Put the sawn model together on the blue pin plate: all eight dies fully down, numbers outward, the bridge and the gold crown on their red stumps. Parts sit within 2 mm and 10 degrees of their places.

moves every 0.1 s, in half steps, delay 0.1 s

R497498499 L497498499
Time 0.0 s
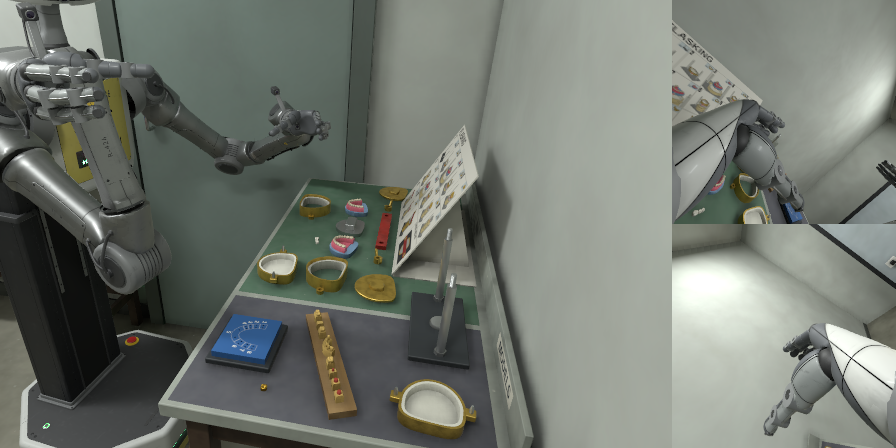C527 R439523386599490491492503400103t509490633i525612635m507613635r489613631e411611430 L478575529477502403404517523104t509510633i525388635m507387635r489387631e413630630

R497504499 L497502499
R497516499e499520503 L497514499e502518496
R497532499e499536503 L497532499e503534498
R497546499e498550504 L497546499e501546497
R497550499e494556506 L497550499e498550494
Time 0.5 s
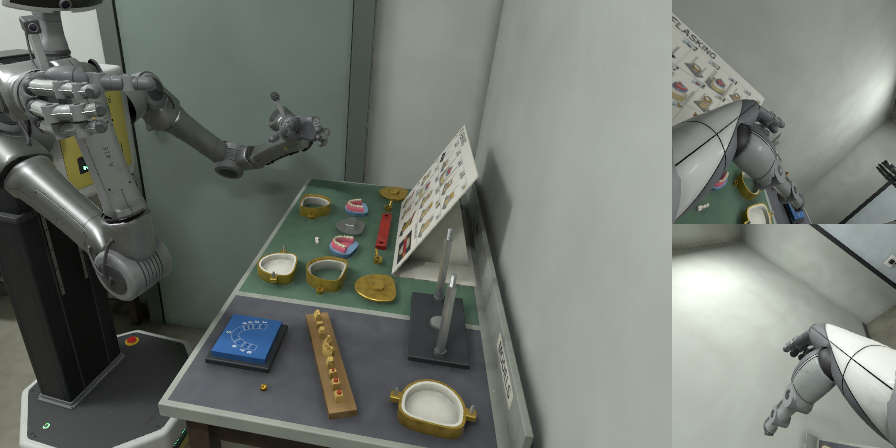C527 R439528386599490491492502400103t509490633i525612635m507613635r489613631e411615430 L478580529477502403404517523104t509510633i525388635m507387635r489387631e413633630

R497546499e496552505 L497546499e498548494
R496540501e498546504 L497540499e502544496
R496538501e499544503 L497538499e503540498
R497538499e500542500 L497538499e503540498
R497536499e502540499 L498534501e506540498
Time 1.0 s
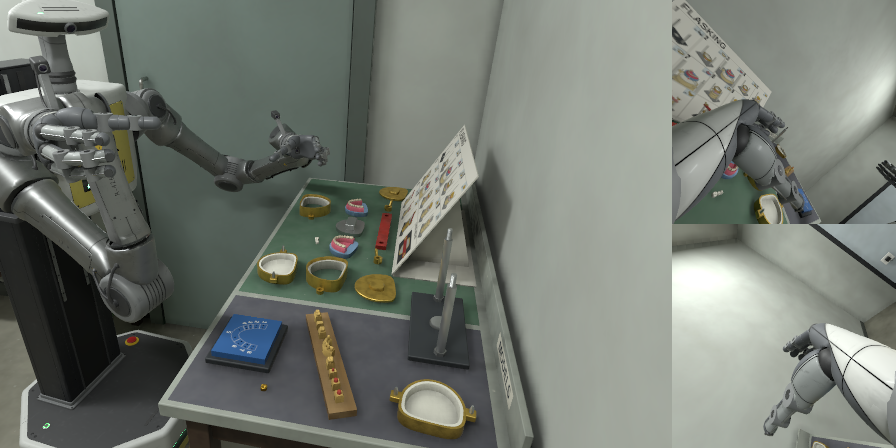C527 R439541386599490491492502400103t509490633i525612635m507613635r489613631e410630431 L478594529477502403404517523104t509510633i525388635m507387635r489387631e412648630

R497528499e507530496 L497526499e510534501
Re505516497 L497512499
hold
hold
hold
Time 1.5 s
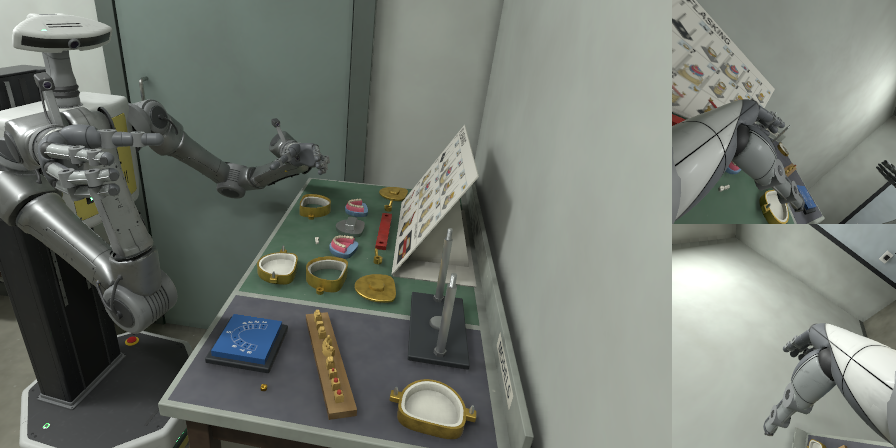C527 R439545386599490491492502400103t509490633i525612635m507613635r489613631e411633430 L478597529477502403404517523104t509510633i525388635m507387635r489387631e413652630

hold
hold
Ri499500500m500495500r500499500
Ri496500500m499469495r499481501
Ri493500500m499443473r499449488
Ri493500499m500444454r500433456
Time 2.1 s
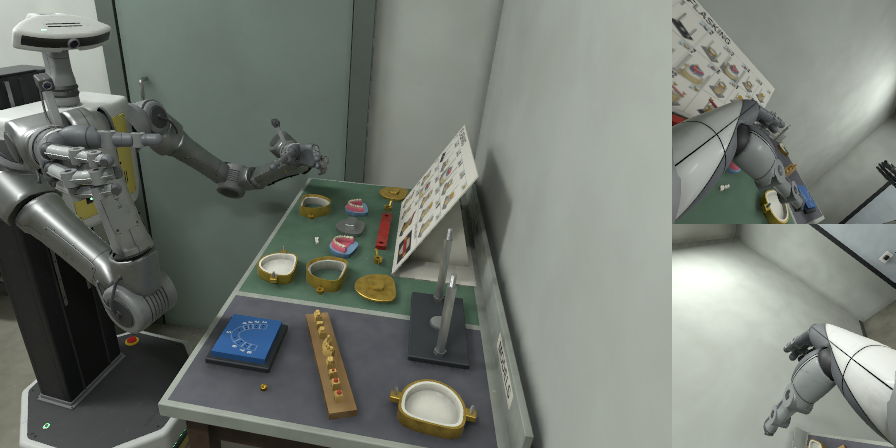C527 R439545386599490491492502400097t509490633i522612635m506594634r488602632e411634430 L478597529477502403404517523104t509510633i525388635m507387635r489387631e413652630

Rm501466452r501451446
Rm501489475r502480457
Rm501497492
Rm500500495r501499493
R499498498500498500500t500503501i499501500m500500495r500501495
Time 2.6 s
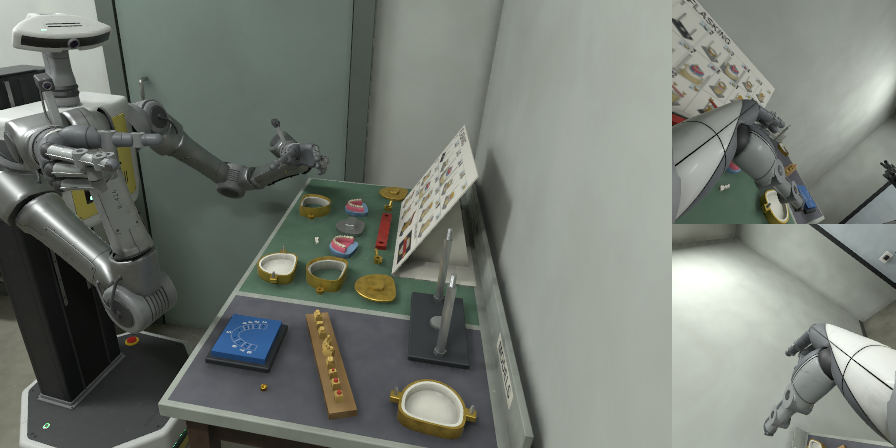C527 R439545386599490491492502400071t509490633i517608636m507547585r489542576e411634430 L478597529477502403404517523104t509510633i525388635m507387635r489387631e413652630

R509494503493490507500t501507501i499498500
R523488509484478515500t502510501i500494500
R538480514474464526500t502511500i500491500
R551476519468454535500t501509500i500490500
R554474524463452539500t502509500i500490500
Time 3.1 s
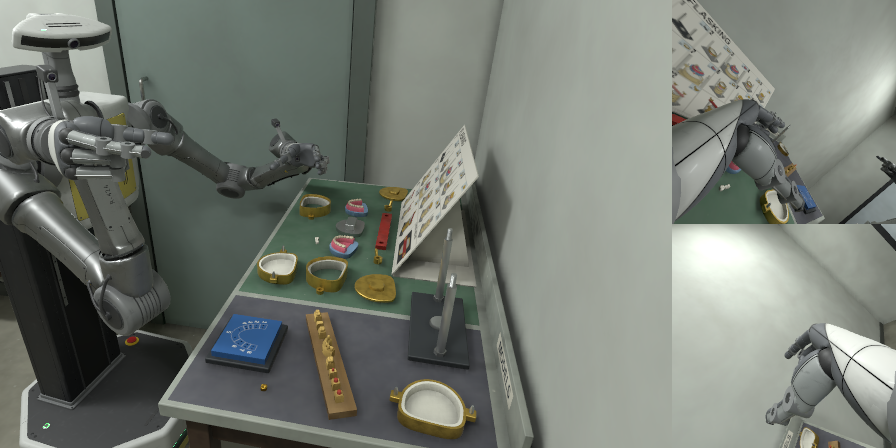C527 R446543389599505512512489401055t511502634i516600636m507547580r489543572e410630424 L478597529477502403404517523104t509510633i525388635m507387635r489387631e413652630

R552474528459454539500t502509500i500490500e490438434
R548476533455456541500t502510500i500490500e471436416
R547478539454458542500t502510500i500490500e446430396
R544484541454460542500t502509500i500490500e432420394
R539488544452462544500t501509500i500489500e433404405
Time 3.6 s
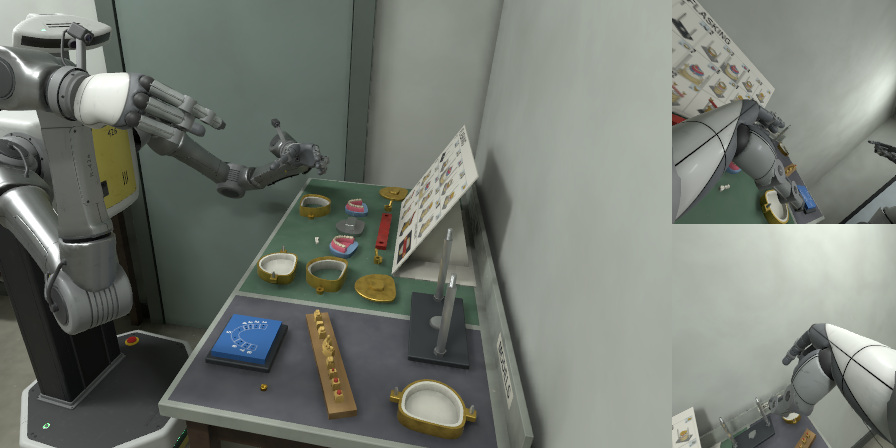C527 R461539400574556538561467428032t513517634i516583636m507547580r489543572e401608397 L478597529477502403404517523104t509510633i525388635m507387635r489387631e413652630

R536492548452464544500t501507500i500494500e441390424
R534498552451468546500t501507500i500494500e453378447
R531504554451470546500t499500500i500494499r500500499e465372468 Le502500499
R527510556451472546500t500509498i501485497m500500498r500500497e478376488
R526520557450476547500t500501500i500499500m500500501r500500499e495378511
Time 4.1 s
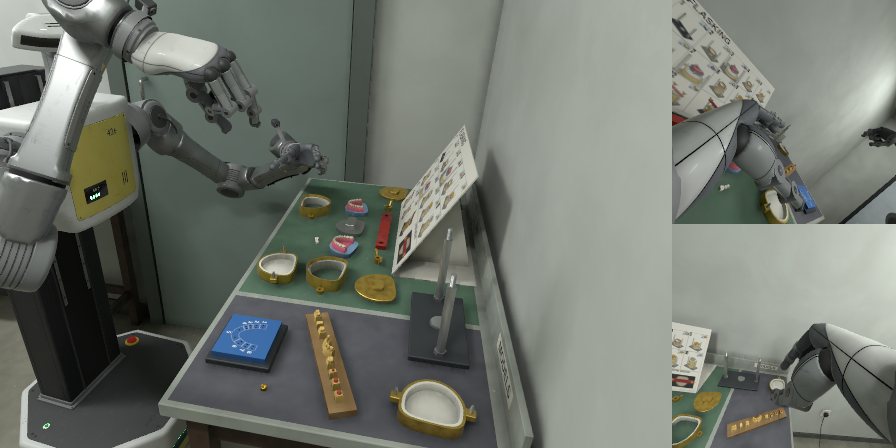C527 R468541412536591522589474462020t514524634i517573635m507547580r489543571e391582385 L478597529477502403404517523104t509510633i525388635m507387635r489387631e413652630

R524530558451478549500i500501500m500500501e511390528
R522542560452480551500t500499501i499507501m500500501r500500502e523402542
R522556560452482551500r500500501e533412555
R526578555455484551500e537428560
R529598548461486550500t500501500e541442562
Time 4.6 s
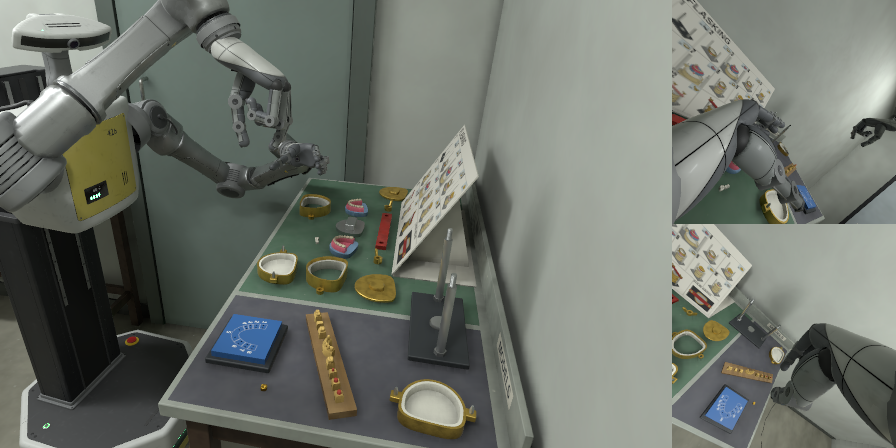C527 R473554425488597480598509484017t515527634i516573635m507547580r489543571e394553393 L478597529477502403404517523104t509510633i525388635m507387635r489387631e413652630

R531614532473488539500e531462547
R533622514486490526500e529498529
R534622494498488511500e524538503
R538620482509486499500e510564479
R542618473517484489500e499582462
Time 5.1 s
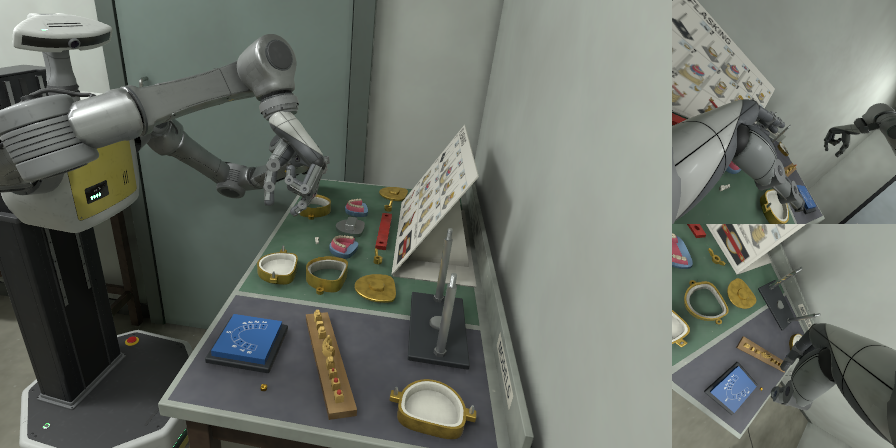C527 R482584430467586462594533492016t515527634i516574635m507547580r489543571e402548403 L478597529477502403404517523104t509510633i525388635m507387635r489387631e413652630

R543614464520482480500e488594453
R545610456525478472500
R545606451527478465500
R540606455525480465500
R532604462521484470500
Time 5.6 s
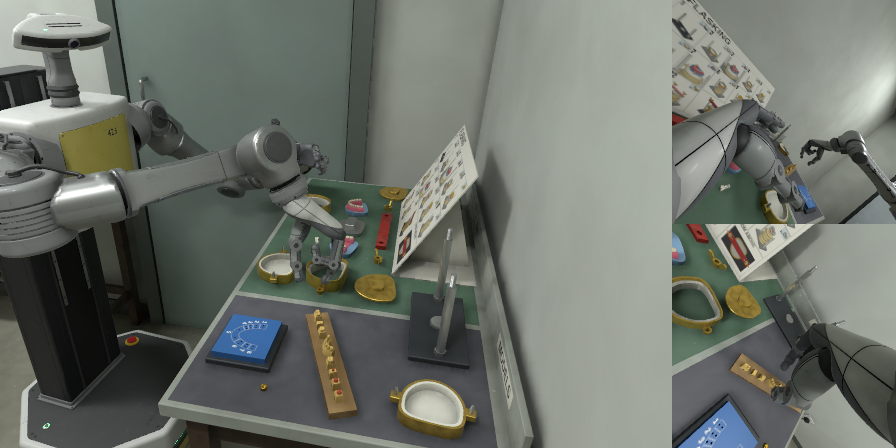C527 R497618420494597477598510516016t515528634i516574635m507547580r489543571e395575388 L478597529477502403404517523104t509510633i525388635m507387635r489387631e413652630

R520586475513490480500
R505562489
R497532499
R497510502
hold
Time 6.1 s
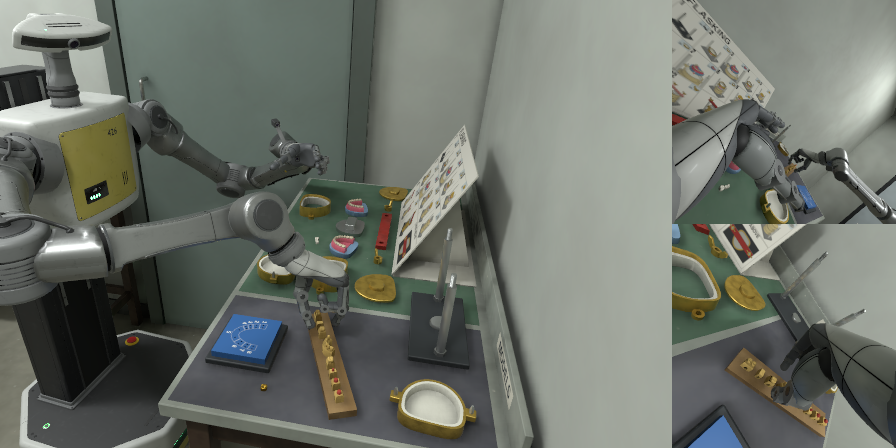C527 R500632417503598483598500521016t515528634i516574635m507547580r489543571e391585385 L478597529477502403404517523104t509510633i525388635m507387635r489387631e413652630

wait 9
R497496499
hold
hold
hold
hold
hold
hold
hold
hold
R497508502t501503500i500498500
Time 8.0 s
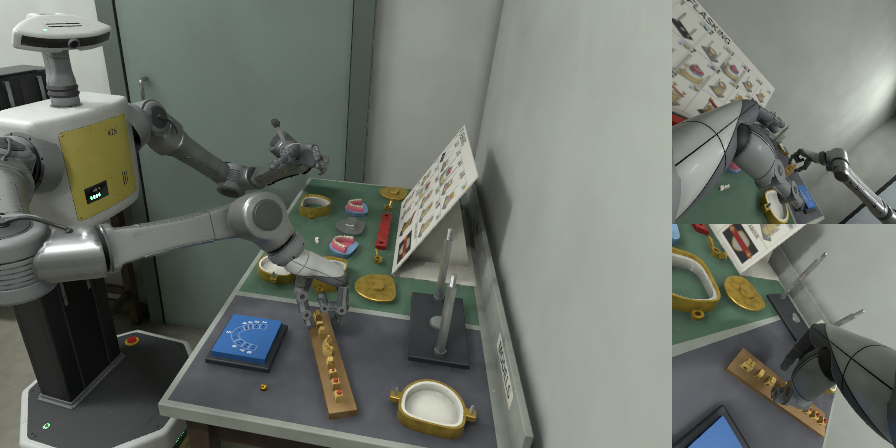C527 R500632417504598483598500521016t515528634i516574635m507547580r489543571e391585385 L478597529477502403404517523104t509510633i525388635m507387635r489387631e413652630

R497518502t501505500i500496500e504504502
R498524501t501505500i500496500
R499520498t501505500i500495500
R497514499t501504500i500495500
R497508499t500504500i500495500
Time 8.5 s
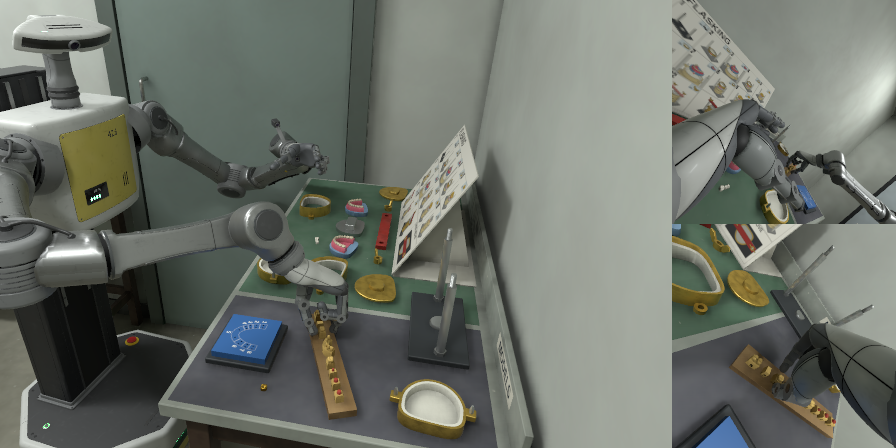C527 R500637417504598483598500521007t516534634i517568635m507547580r489543571e391587385 L478597529477502403404517523104t509510633i525388635m507387635r489387631e413652631

Rt501504500i501495500
Rt501504500i501495500
Rt501504500i501495500
Rt500501499i500498499
Rt500506498i500495498m500500499r500500499
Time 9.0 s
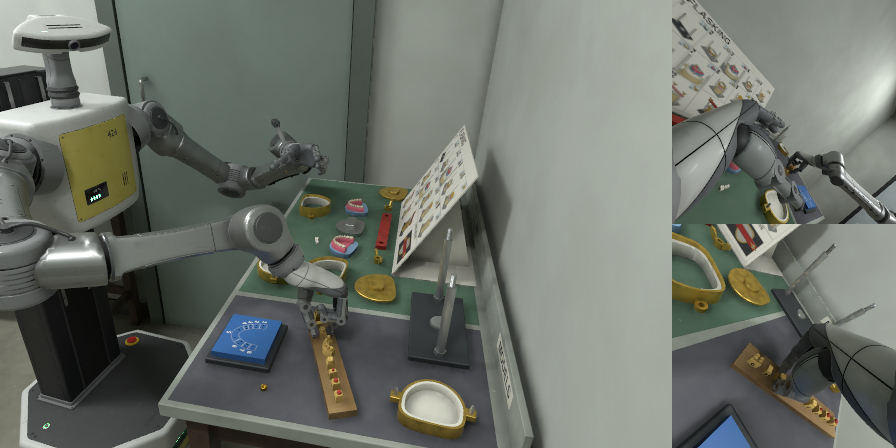C527 R500638417504598483598500521001t516537635i517563636m507547580r489543571e391587385 L478597529477502403404517523104t509510633i525388635m507387635r489387631e413652631

Rt501510496i501491496m500500496r500500497
Rt501512496i502490496
Rt501511497i502490497r500500497
R498494501t501510497m500500497r500500497
R498478501t500510497m500500497r500500497
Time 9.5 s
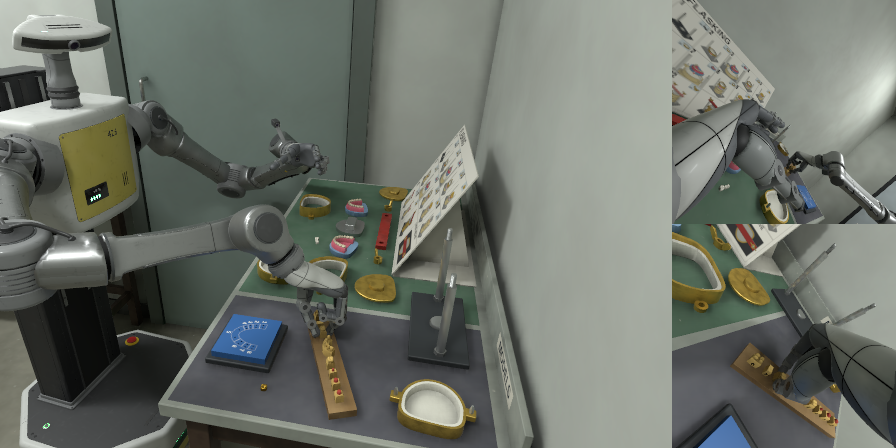C527 R500638417504598483598500521000t517539634i518563635m507547576r489543567e391587385 L478597529477502403404517523104t509510633i525388635m507387635r489387631e413652631

R494458499500498500500t500510497m500500497r500500497
R482444495500492500500t501510497m500500497r500501497
R466440489500482500500
R455458482500462500500t501510497m500500497r500501497
R447480477500440500500
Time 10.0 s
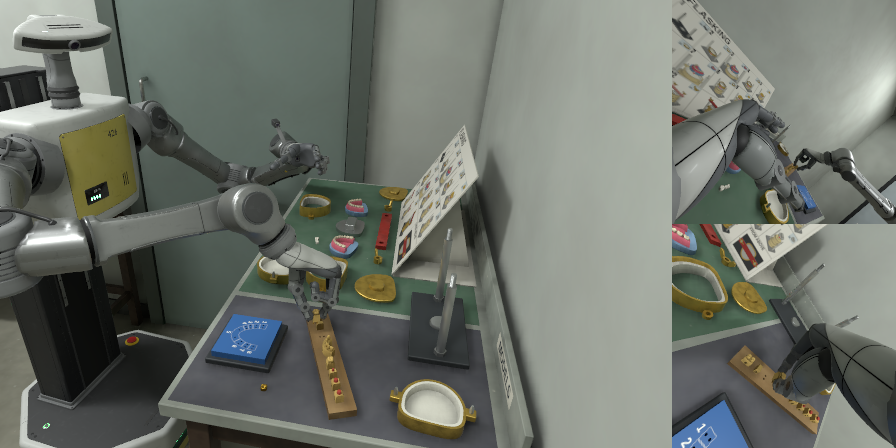C527 R494626415506598483594500535000t517538634i518563635m507547572r489544563e385580381 L478597529477502403404517523104t509510633i525388635m507387635r489387631e413652631

R436496472501430502500t501510497m500500497r500501498
R430500470501428502500
R431498471501428502500
R432500473501428502500t501510497m500501499r500501499
R439504476501434502500
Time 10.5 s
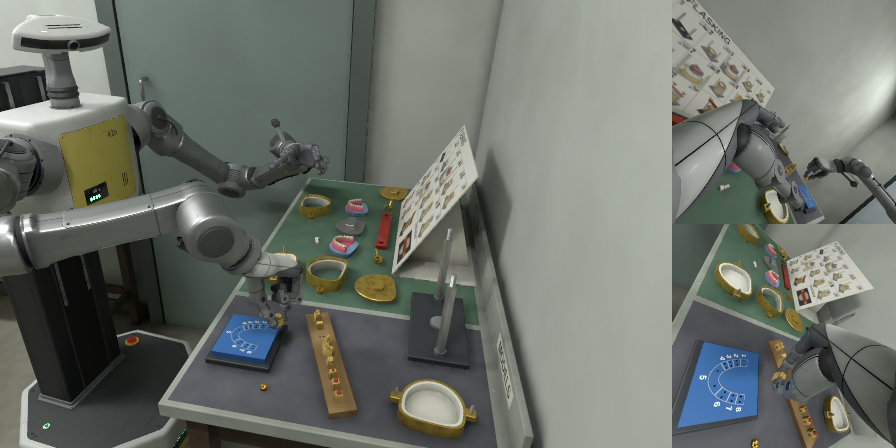C527 R477625407515598490553500585000t517538634i518563635m507547569r489546561e372579375 L478597529477502403404517523104t509510633i525388635m507387635r489387631e413652631

R448510479501444502500e499506498
R465524487502466503500
R480534494
R492526498
R497510499
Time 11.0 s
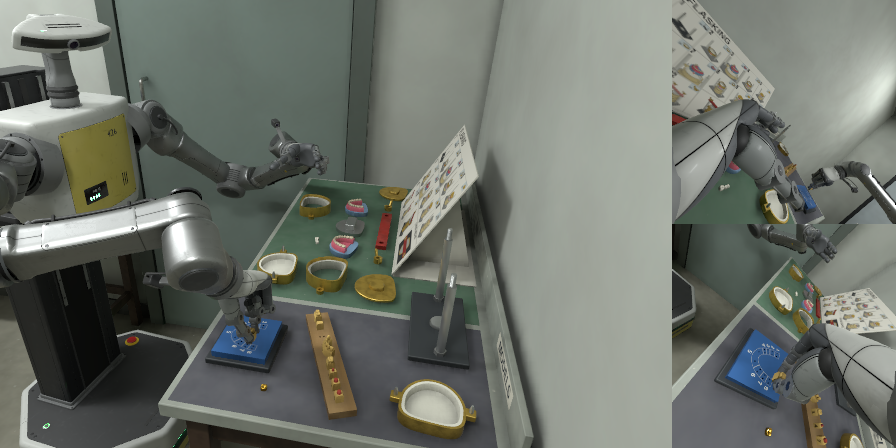C527 R469631404517599495529500596001t517538634i518563635m507548568r489546560e370581374 L478597529477502403404517523104t509510633i525388635m507387635r489387631e413652630

hold
hold
L498498501
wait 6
R498498501503500498500
R497500499508504495500
R497502499508504495500
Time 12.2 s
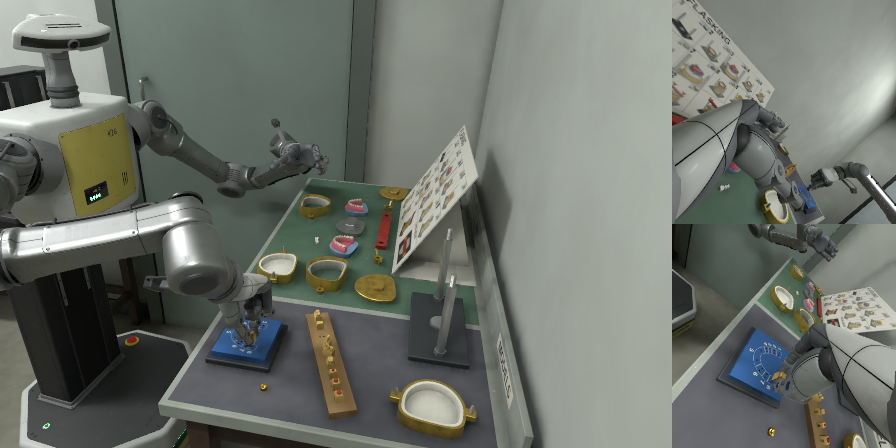C527 R470632404517598497529498596001t517538634i518563635m507548568r489546560e369582374 L478597529477502403404517523104t509510633i525388635m507387635r489387631e413652630

R497502499505502497500
R498504501
R498506501
R498508501
R498510501
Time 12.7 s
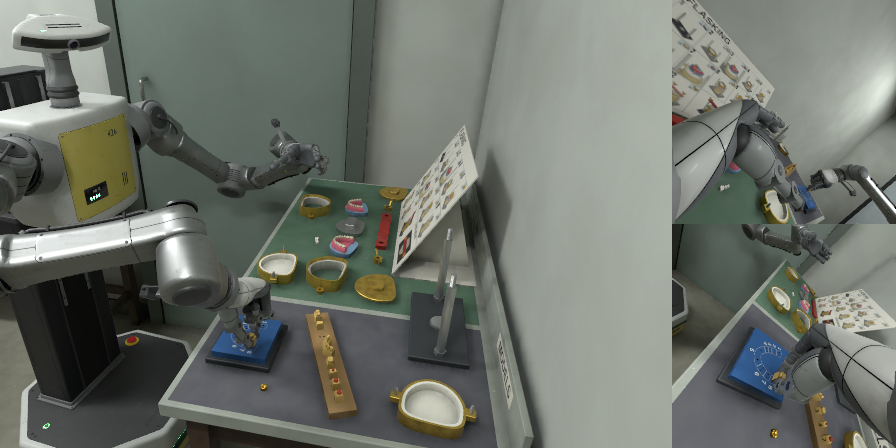C527 R469633404519598500531494595001t517538634i518563635m507548568r489546560e369584374 L478597529477502403404517523104t509510633i525388635m507387635r489387631e413652630

R498508501
hold
hold
Rt501508498i501491497
R497498502499500498500t500503499i500496499
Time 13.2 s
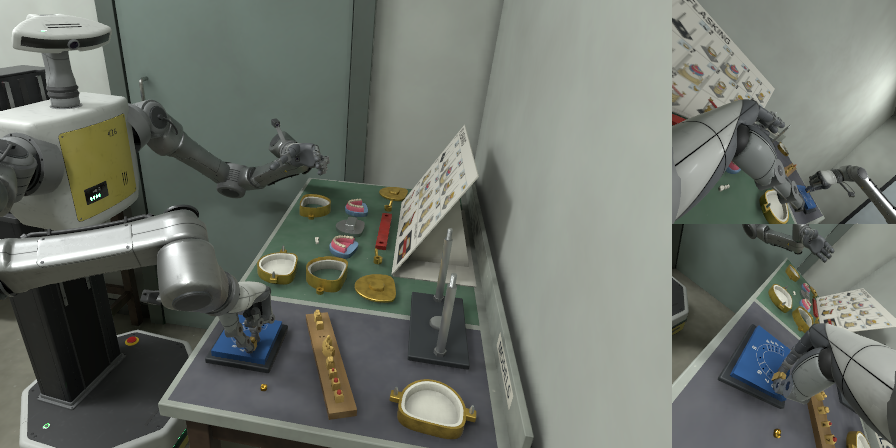C527 R469635404519598500531494595001t517538634i518563635m507548568r489546560e369584374 L478597528477502403404517523104t509510633i525388635m507387635r489387631e413652630

Rt500499500i500501500
hold
Ri500501500
Rt500499500i500501500
Rt500498500i500502500
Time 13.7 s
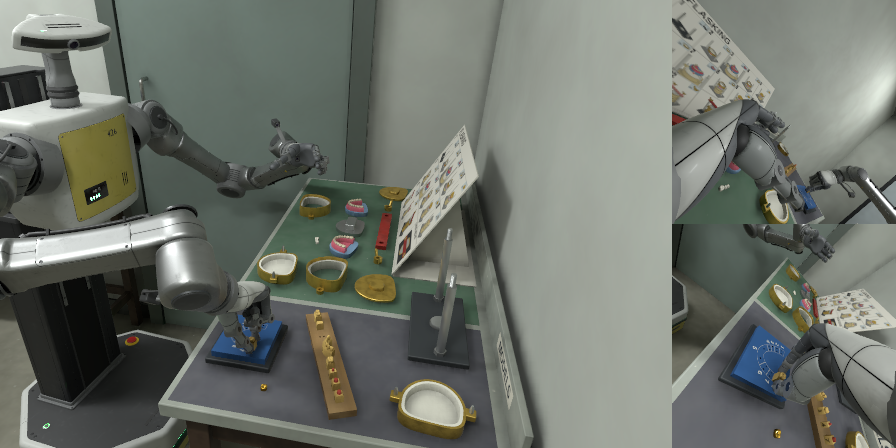C527 R469635404520598499531494595003t516537634i518565636m507548568r489546560e368584373 L478597528477502403404517523104t509510633i525388635m507387635r489387631e413652630

Rt500496500i500504500
Ri500503500
R500494500t500499500i500501500
R505472497t499497500i499503500m500500502r500499503
R516452492500506500500t499495500i499506500m500499505r500499506
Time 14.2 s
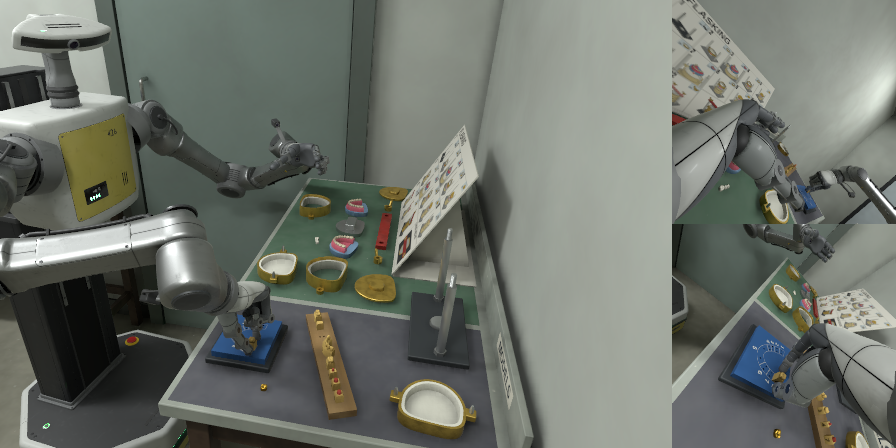C527 R470634404520598499531494595008t516533634i518568636m507548568r489546560e369584374 L478597528477502403404517523104t509510633i525388635m507387635r489387631e413652630

R535458484500528500500m500499504r500499506
R554478476499552503500t499496500m500499507r500499506
R573492466498568504500m500500505r500499505e530484514
R587496462497574502500r500499504
R591496460497576502500m500500502
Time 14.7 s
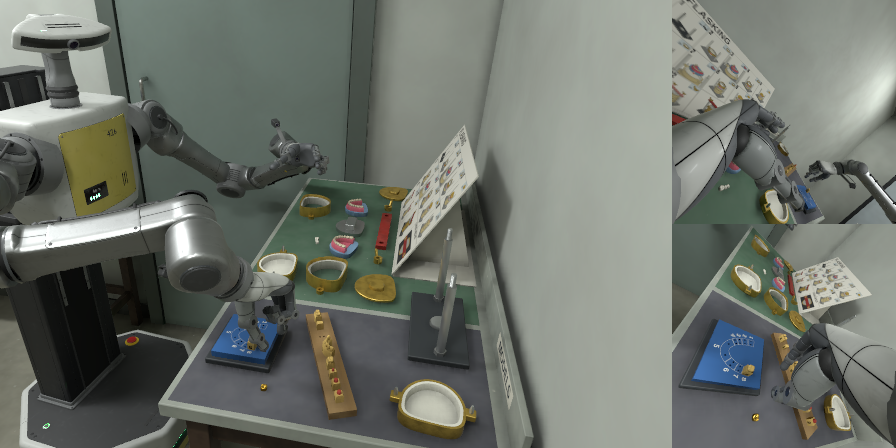C527 R483627397515599492565496576016t515528634i517574636m507547576r489544569e376579377 L478597528477502403404517523104t509510633i525388635m507387635r489387631e413652630

R589498461497574502500m500500502
R580500464496572501500m500500502
R565506472494564499500m499500502
R545518480494538499500m499500502
R526528488
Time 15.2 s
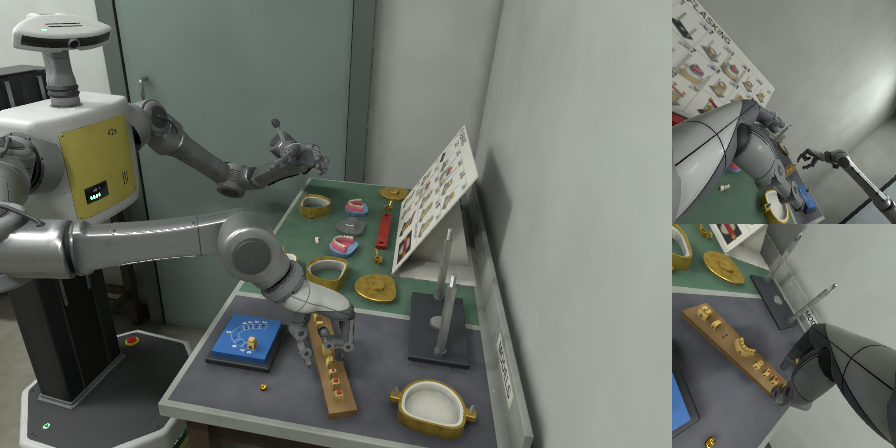C527 R503628388504599485596500527016t515528634i517574636m507547579r489544571e388580383 L478597529477502403404517523104t509510633i525388635m507387635r489387631e413652630

R510524493
hold
hold
hold
hold
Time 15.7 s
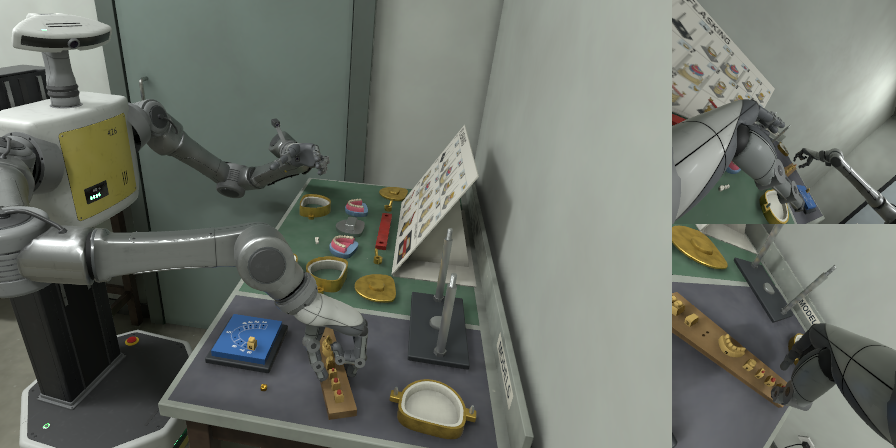C527 R506632386504598483598500522016t515527634i517574636m506547580r489544571e392582386 L478597529477502403404517523104t509510633i525388635m507387635r489387631e413652630

R498498501500502500500
hold
hold
R497508502t500501500i499498500
R498518501t501504500i500494500
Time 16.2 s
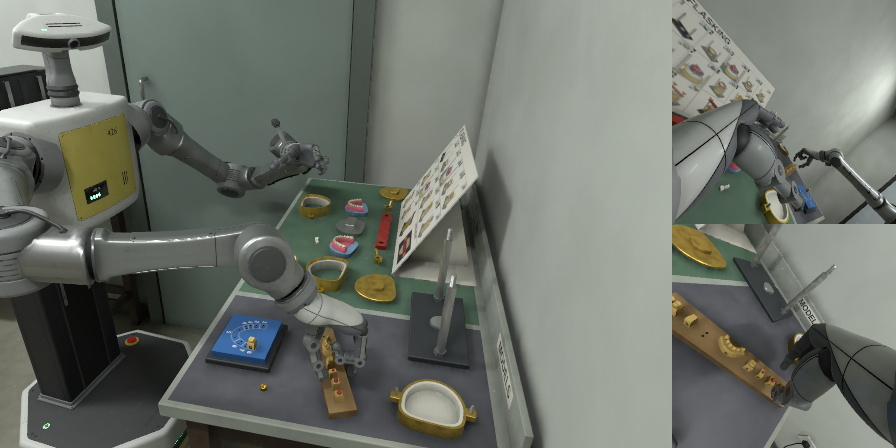C527 R506632386503598483598500521016t515528634i517574636m506547580r489544571e392582386 L478597529477502403404517523104t509510633i525388635m507387635r489387631e413652630

R498522501
R498518501t500504500i500494499e508506504
R497514502t500503500i500494499
R498506501t500503500i500495500
Rt500503500
